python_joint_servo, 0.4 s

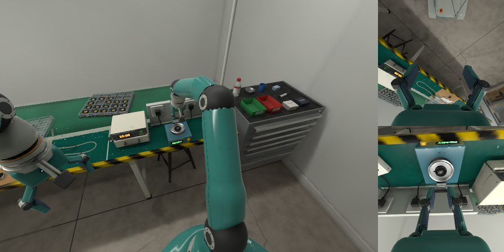R joints 39 24 79 -22 46 15, 468 -609 186, 23 -23 -94, 71 71 0, 28. L joints -45 39 61 -14 94 45, 432 -71 368, 0 0 -100, 0 100 0, 96. Torso joints 494. Camera 100 -72 725, 35 -64 -69, -88 -48 0
right.servo_j([0.683, 0.425, 1.383, -0.392, 0.801, 0.260])
right.gripper.move(0.028)
left.servo_j([-0.781, 0.674, 1.068, -0.247, 1.648, 0.794])
left.gripper.move(0.096)
torso.move(0.494)

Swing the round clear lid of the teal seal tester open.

right.servo_j([0.683, 0.671, 0.820, -0.316, 1.059, 0.126])
right.gripper.move(0.025)
left.servo_j([-0.781, 0.677, 1.065, -0.247, 1.650, 0.794])
